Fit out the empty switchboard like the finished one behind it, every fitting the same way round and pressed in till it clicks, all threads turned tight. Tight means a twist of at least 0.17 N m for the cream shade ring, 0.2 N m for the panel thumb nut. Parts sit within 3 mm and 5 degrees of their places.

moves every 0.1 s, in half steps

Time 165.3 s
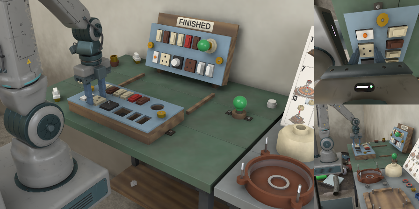C528 R446630501500600500563500577043e418514441

R500522500
R500526500
R500530500
R500536500
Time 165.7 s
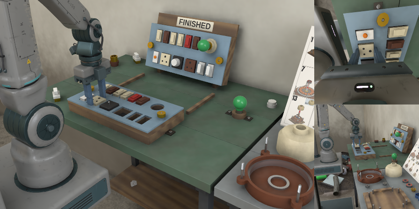C528 R446631501500600500563500577043e419514441

R501500502
hold
hold
hold
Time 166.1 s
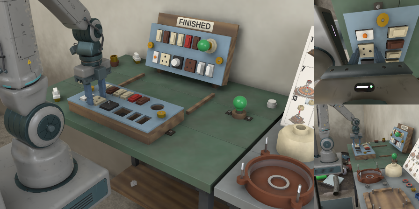C528 R446631501500600500563500577043e418515441

hold
hold
R500498500
R500496500
hold
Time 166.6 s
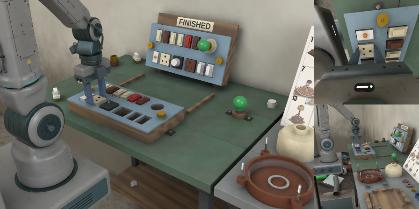C528 R446630501500600500563500577043e418514440

hold
R500500500500500500510
hold
hold
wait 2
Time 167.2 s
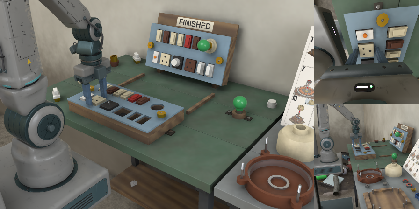C528 R446630501500600500563500577053e418514440

R500490500
R500480500
R500478500
R502482499
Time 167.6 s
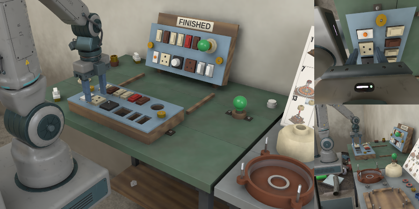C528 R446627501500600500563500578053e417514438

R502486499
hold
R500496500
hold
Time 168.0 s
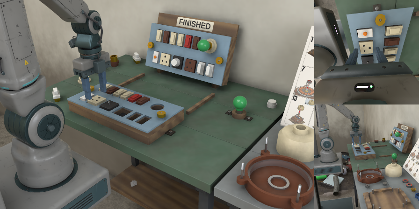C528 R446625501500600500563500577053e416514437

hold
hold
R500502500500500500461
hold
R500500500
